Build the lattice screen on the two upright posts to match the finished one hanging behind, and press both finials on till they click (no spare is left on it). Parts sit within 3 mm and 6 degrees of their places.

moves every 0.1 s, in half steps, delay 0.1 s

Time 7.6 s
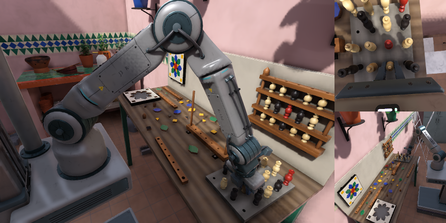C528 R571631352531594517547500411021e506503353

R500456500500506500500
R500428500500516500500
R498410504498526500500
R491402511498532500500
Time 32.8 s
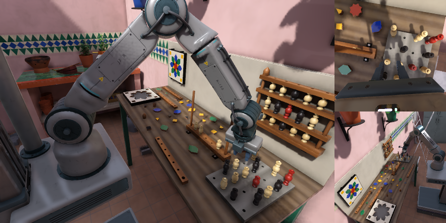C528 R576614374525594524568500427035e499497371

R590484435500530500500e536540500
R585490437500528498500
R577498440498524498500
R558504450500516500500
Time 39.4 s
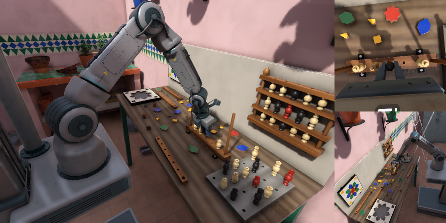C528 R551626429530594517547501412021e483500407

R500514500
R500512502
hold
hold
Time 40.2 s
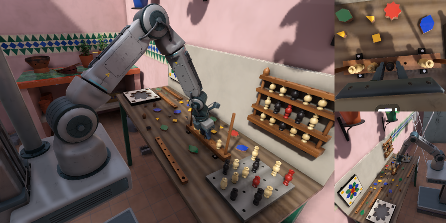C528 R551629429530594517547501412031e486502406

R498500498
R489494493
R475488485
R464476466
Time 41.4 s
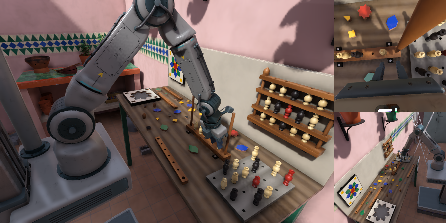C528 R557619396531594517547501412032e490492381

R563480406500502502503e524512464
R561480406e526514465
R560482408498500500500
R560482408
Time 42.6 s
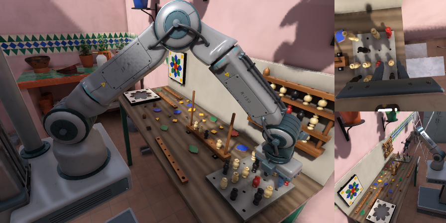C528 R589613348530594516547500412035e507504361

hold
R500500500
hold
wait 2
R500508500
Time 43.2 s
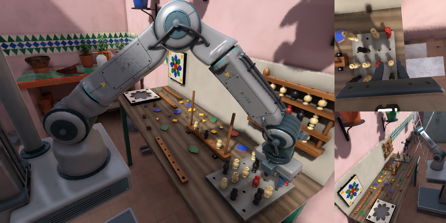C528 R589613348530594516547500412035e506504361

R500520500
R500538498e516520500
R500552498
R500562500
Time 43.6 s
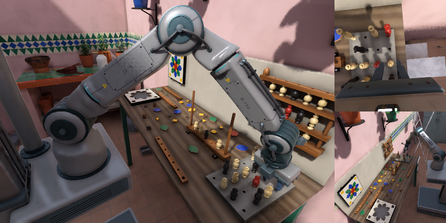C528 R589620347530594516547500412035e510507360

R500558500500502498500
R500544500
R500526500
R500512500
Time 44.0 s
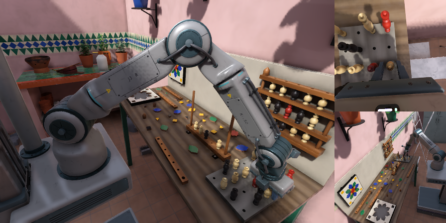C528 R590630347531594516546500411035e513512358

hold
hold
R500498500500500500465
hold
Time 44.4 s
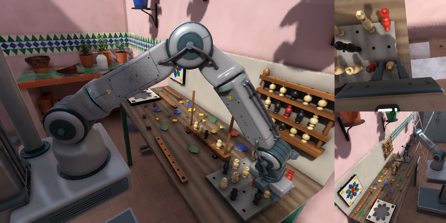C528 R589631347531594516546500411035e513513358

hold
hold
R500498500
R500486500
R500470500
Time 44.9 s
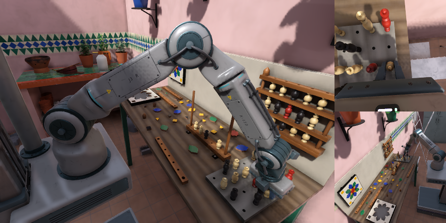C528 R590630347531594516546500411021e513513358

R498444502
R495422506
R476426532
R457446558
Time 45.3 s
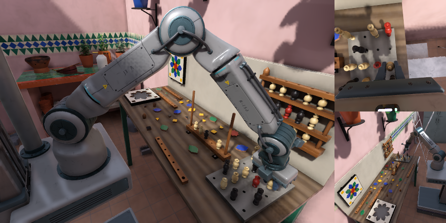C528 R589617348531594516546499411021e509506360

R445476576500498502500e457456546
R438500584e463468546
R436512588
R436512589
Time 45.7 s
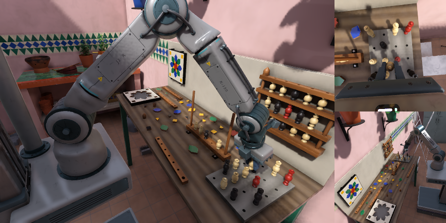C528 R576613365530594516547500412021e500496368

R436512587
R436514587
R436514589
R438514590
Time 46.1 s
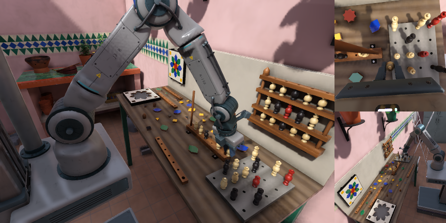C528 R563616384531594516547500411021e493492376

R440512590
R444512590
R460514586
R481516580
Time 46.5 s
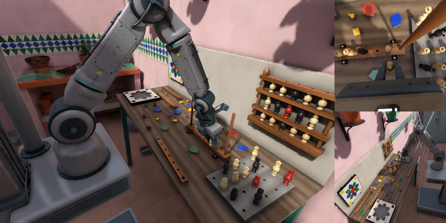C528 R550619404530594516547500412021e487490384

R515518564e492530570
R537516546e503536561
R541512531e510530539
R532506518e510522521
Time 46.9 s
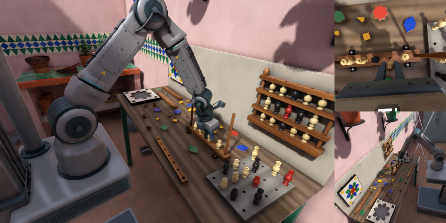C528 R554623417530594516547500412021e485496398

R517506508e509512507
R504508502e508506501
R500506500e506504497
R500504500e502502496
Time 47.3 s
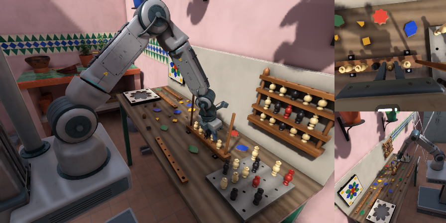C528 R557624419530594516547501412021e487499401

Re502502498
hold
R500500498
hold
hold
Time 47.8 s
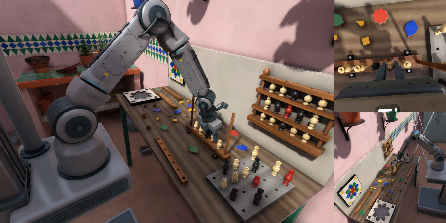C528 R557625419530594516547501412021e488499400

hold
R500508500500500498500
R500516498
R500518498500500498500
R500514500
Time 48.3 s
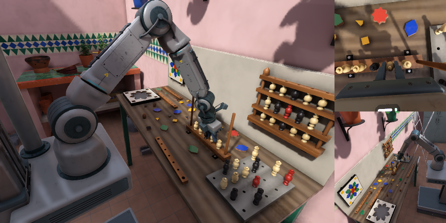C528 R557626418531594516547500412021e489500399

R498512500
R500512500
hold
hold
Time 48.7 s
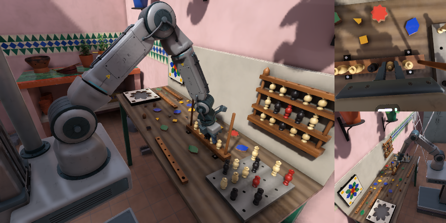C528 R557629418532593517547500412021e492501397

hold
R498502500500500500510
R498502500500500500508
R500500500
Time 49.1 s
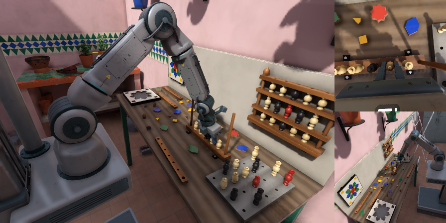C528 R557629418532593517547500412030e492501397

hold
R494496497
R483492492
R464484482
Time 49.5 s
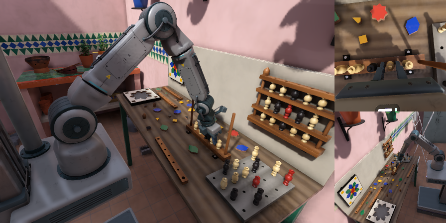C528 R556629418532593517547500412029e492501397

R441476469
R435476469498490502500
R450484476494476503500
R463492486492466503500
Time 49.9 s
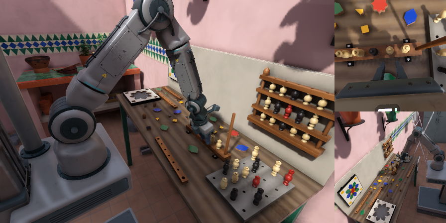C528 R546625413531594517549499413029e489493387

R467496488491462505500
R466494484491462505503
R465496488490464503500
R465496488490464503500
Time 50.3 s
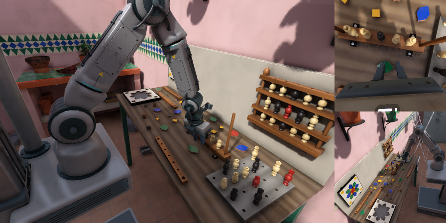C528 R538623410524595518570496429032e486490384

R465496488491462505500
R465496486491462505500
R465496486492464503500
R467496488490464503503
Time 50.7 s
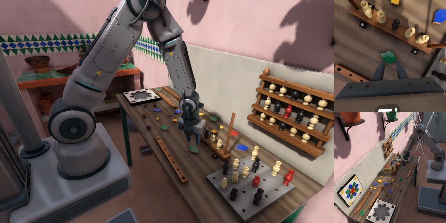C528 R530623407517597517587493452032e484487384

R465496488490464503500
R465496488491462505500
R465494486491462505500
R467494486490464503500
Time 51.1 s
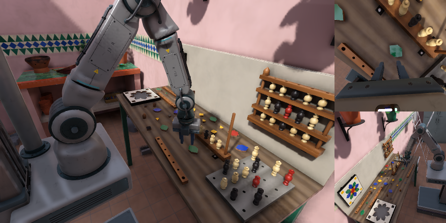C528 R523622405510599513597493478035e481485384

R467496488490464503500e481492512
R467498488492464503503e483494510
R469498489491464505500e485494508
R471498489489462505503
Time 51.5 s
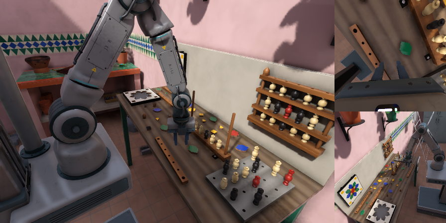C528 R516621402505600508600495506037e477484385

R473500491490462503500
R469502489492466503500
R465504486494474503500
R465508486496482502500
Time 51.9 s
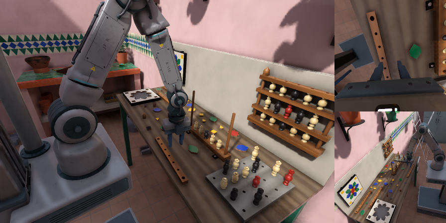C528 R509621399501600502594499533040e474483386

R469512489
R479512492
hold
hold
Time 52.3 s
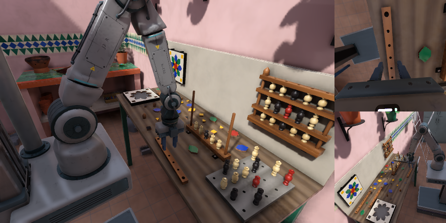C528 R503623397500600500591500541040e474482387

hold
hold
R500500500
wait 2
R502512502
R502528502500500502500
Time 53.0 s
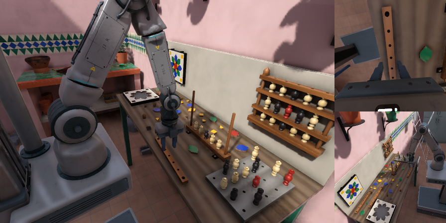C528 R503623397500600500591500541040e474482387

R504550502
R504562502
R502556502498500500500
R500538502
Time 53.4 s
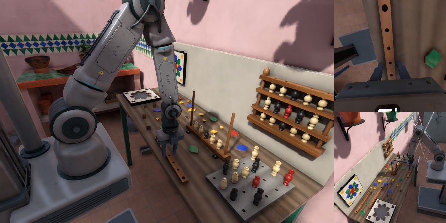C528 R504635398499600500591501541040e483489390

R500516500500500500500
R500504498
hold
hold
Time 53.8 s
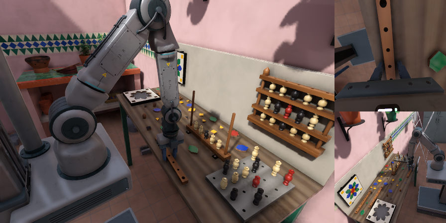C528 R504638398499600499591501541040e487494392

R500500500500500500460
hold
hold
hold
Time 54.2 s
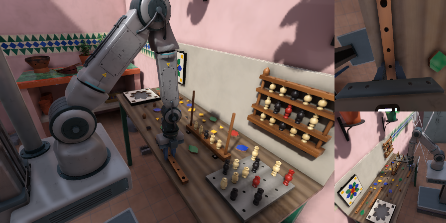C528 R504638398499600499591501541025e487494392

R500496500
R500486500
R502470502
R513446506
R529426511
